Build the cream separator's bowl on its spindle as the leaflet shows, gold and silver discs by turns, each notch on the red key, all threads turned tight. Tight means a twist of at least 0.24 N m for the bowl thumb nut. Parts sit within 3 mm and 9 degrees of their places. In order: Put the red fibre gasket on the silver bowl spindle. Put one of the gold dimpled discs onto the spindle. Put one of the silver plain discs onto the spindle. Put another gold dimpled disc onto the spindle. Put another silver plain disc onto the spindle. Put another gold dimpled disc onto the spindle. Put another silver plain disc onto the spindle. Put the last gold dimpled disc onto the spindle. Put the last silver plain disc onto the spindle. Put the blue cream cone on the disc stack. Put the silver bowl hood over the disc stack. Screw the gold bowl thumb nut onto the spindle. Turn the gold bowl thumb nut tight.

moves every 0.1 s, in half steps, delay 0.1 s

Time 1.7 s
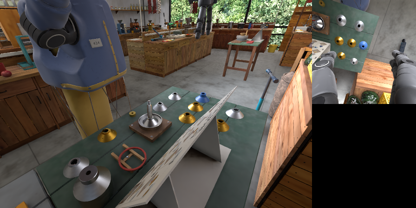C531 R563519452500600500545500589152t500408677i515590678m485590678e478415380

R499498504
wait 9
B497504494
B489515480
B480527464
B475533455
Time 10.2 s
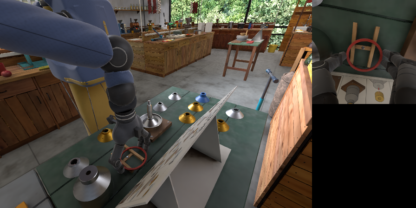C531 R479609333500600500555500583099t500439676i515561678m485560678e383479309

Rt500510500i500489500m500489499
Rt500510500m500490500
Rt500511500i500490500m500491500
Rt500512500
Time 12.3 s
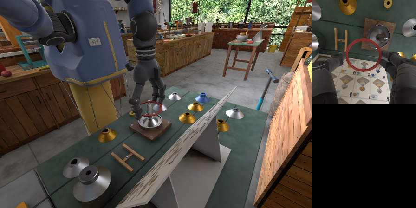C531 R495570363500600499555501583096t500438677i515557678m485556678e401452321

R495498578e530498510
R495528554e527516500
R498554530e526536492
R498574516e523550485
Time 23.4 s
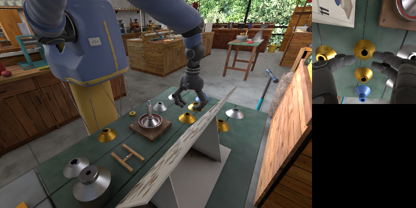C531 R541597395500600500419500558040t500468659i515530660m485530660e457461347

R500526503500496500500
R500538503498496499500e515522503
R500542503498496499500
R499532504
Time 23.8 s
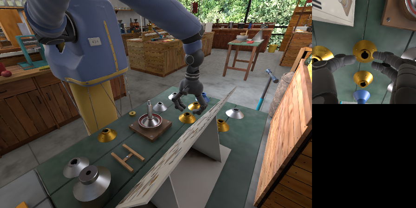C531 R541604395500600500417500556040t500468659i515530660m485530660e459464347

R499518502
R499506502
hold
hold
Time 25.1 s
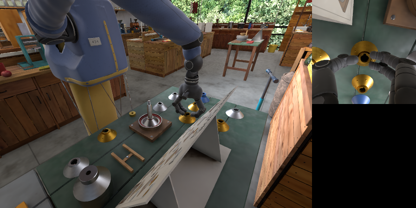C531 R541608395500600500417500556026t500475658i515523659m485523659e460467347

hold
Rt500505498m500495498
Ri500495498
R499490502t500506498m500494498
R499478502
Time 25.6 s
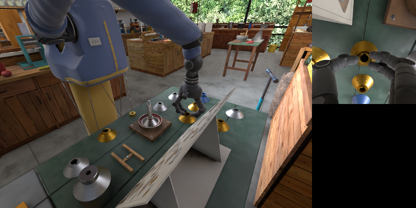C531 R541608395500600500417500556024t500476658i515522660m485522660e460467347

R500456503500504500500
R500436503500514500500
R496416502499536502500e478460499
R490404500499556502500e470460493
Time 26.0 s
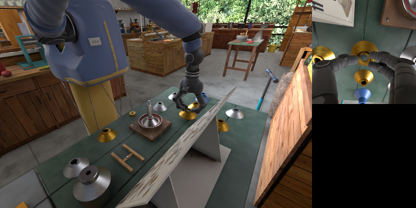C531 R541599395501600500420501560024t500476659i515522660m485522660e457463346

R469406495500566500500e453470476
R449416485500570500500e439474465
R428434480500568503500e432480460
R418446477500568503500e426488456
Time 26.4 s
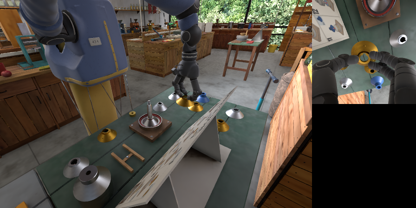C531 R535580393501600500456501590024t500475659i515522660m485522660e446454342

R413456476500568503500e421494452
R410460474500568503500e417496454
R407460474500568503500e413476466
R407464474500568503500e411462479
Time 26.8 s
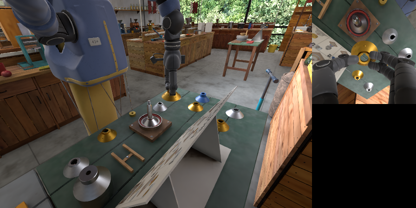C531 R516569387501600500507500600024t500476659i515522660m485522660e428451332

R415476477500562503500e419478478
R425496480500554503500
R451526486500544503500
R473550493500534503500
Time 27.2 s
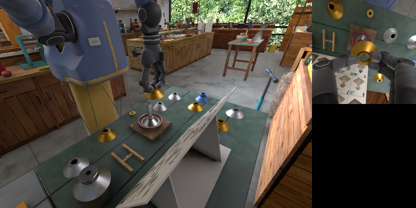C531 R497565382501600500552499586024t500476659i515522660m485522660e410446326

R488552499500520503500
R496544502e509526492
R496530505
R498520503
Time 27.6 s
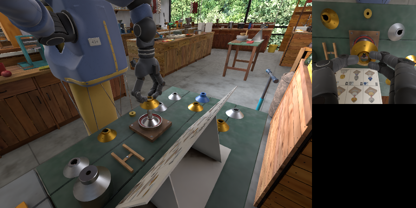C531 R494576380500600501566500575024t500475659i515522660m485522660e410453323

R499510502
hold
hold
hold
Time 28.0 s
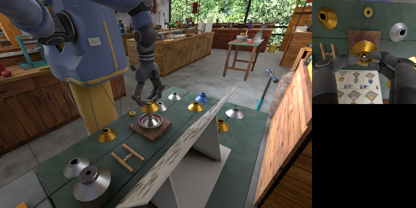C531 R494579380500600500565500576024t500475659i515522660m485522660e411455322

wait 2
R498500503
R498502503
R500506503
R500508503
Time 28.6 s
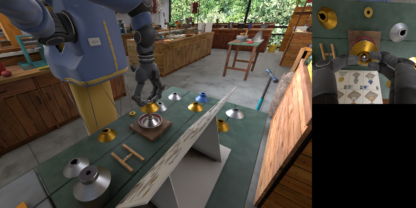C531 R493580380500600500565500576024t500475659i515522660m485522660e411456322

R500508503
R498506503
R498508503
R500508503
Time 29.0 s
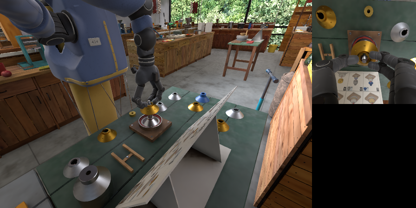C531 R493582380500600500565500576024t500475659i515522660m485522660e411457322

R500508503
R499508504
R499508504
R500506503498500499500
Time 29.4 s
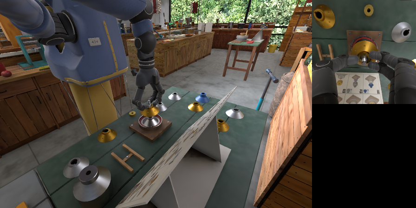C531 R493585380500600500565500576024t500475659i515521660m485522660e412459322

R500506503
R499508502
R499508502
R499508504
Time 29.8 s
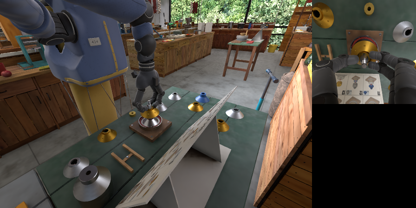C531 R493587380500600500565500576024t500475659i515521660m485522660e413460321

R499508504
R499508502
R499508502e501504498
R500508503
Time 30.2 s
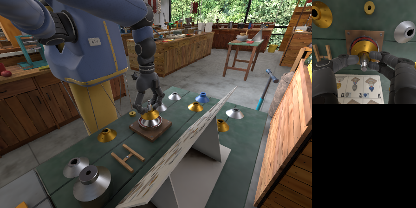C531 R493589380500600500565500576024t500475659i515521660m485522660e414462321

R500506503
R498508503
R498508503
R500508503
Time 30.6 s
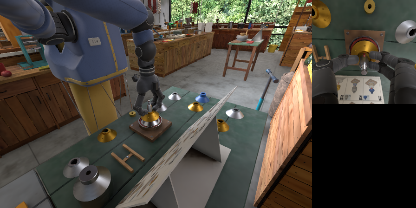C531 R493592380500600500565500576024t500475659i515521660m485522660e414462321

R500508503
R499508504
R498508503
R499508502
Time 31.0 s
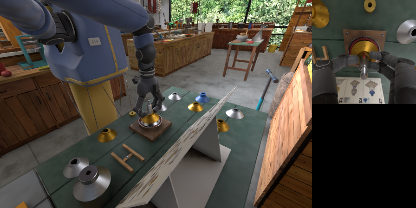C531 R493594380500600500565500576024t500475659i515521660m485522660e415464321

R500508503
R499506504
R499506504
R500508503
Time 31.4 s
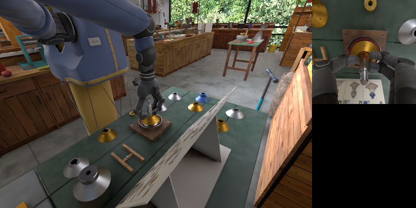C531 R493596380500600500565500576024t500475659i515521660m485522660e416466320

R500508503
R499508502t500505497i500497499m500496498
Rt500502499i500499500m500499499
Rt500499500i500501500m500501500
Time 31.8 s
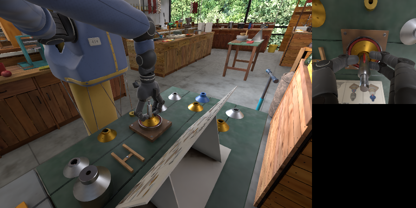C531 R493598380500600500565500576024t500475659i515522660m485522660e416467320

Rt500497500i500502500m500502500
Rt500496500i500504500m500504500
Rt500492500i500508500m500508500
Rt500494500
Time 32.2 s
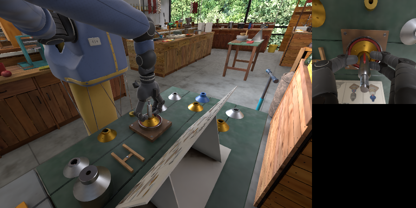C531 R493598380500600500565500576029t500473659i515524660m485524660e416467320

Rt500496500
R499498504t500499500
Ri500501500
hold
hold
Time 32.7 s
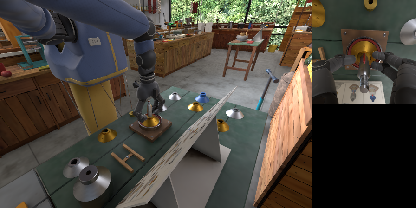C531 R493598380500600500565500576040t500468659i515530660m485530660e417467320

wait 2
R500484503
R500468503500502500500e490480503
R500444503500506500500e482468504
R500422503500512500500e474460505
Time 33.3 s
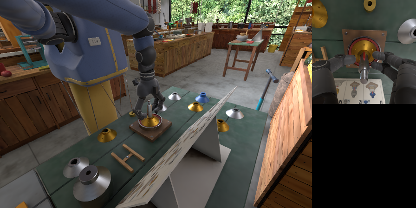C531 R493594380500600500566500575040t500468659i515530660m485530660e416465320

R499408502500518500500e470454508
R500408503499522502500e474456508
R505422516499520502500e489462512
R509446532500518503500e508472516
